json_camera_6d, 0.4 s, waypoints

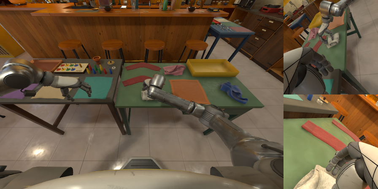R 40 -29 775, -2 61 80, -31 -76 57, 40, tips 14 22 134, 25 78 135, 7 78 135, -11 78 131. L -342 13 529, 0 64 77, -87 38 -32, 69, tips 12 -8 134, 25 -94 135, 7 -93 135, -11 -94 131. Base. Head 0 50. Camera 1415, 0 -64 -77
{"right": {"position": [0.040, -0.029, 0.775], "rotation": [-0.949, 0.239, -0.205, -0.314, -0.759, 0.571], "gripper": 0.040, "thumb": [0.014, 0.022, 0.134], "index": [0.025, 0.078, 0.135], "middle": [0.007, 0.078, 0.135], "ring": [-0.011, 0.078, 0.131]}, "left": {"position": [-0.342, 0.013, 0.529], "rotation": [0.497, 0.669, -0.553, -0.868, 0.380, -0.320], "gripper": 0.069, "thumb": [0.012, -0.008, 0.134], "index": [0.025, -0.094, 0.135], "middle": [0.007, -0.093, 0.135], "ring": [-0.011, -0.094, 0.131]}, "base": [0.000, 0.000, 0.000], "head": [-0.002, 0.871]}

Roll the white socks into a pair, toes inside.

{"right": {"position": [0.041, -0.031, 0.774], "rotation": [-0.949, 0.240, -0.203, -0.314, -0.753, 0.578], "gripper": 0.039, "thumb": [0.014, 0.022, 0.134], "index": [0.025, 0.078, 0.135], "middle": [0.007, 0.078, 0.135], "ring": [-0.011, 0.079, 0.131]}, "left": {"position": [-0.342, 0.014, 0.529], "rotation": [0.497, 0.669, -0.553, -0.868, 0.381, -0.320], "gripper": 0.069, "thumb": [0.011, -0.008, 0.134], "index": [0.025, -0.094, 0.135], "middle": [0.007, -0.093, 0.135], "ring": [-0.011, -0.095, 0.131]}, "base": [0.000, 0.000, 0.000], "head": [-0.001, 0.871]}
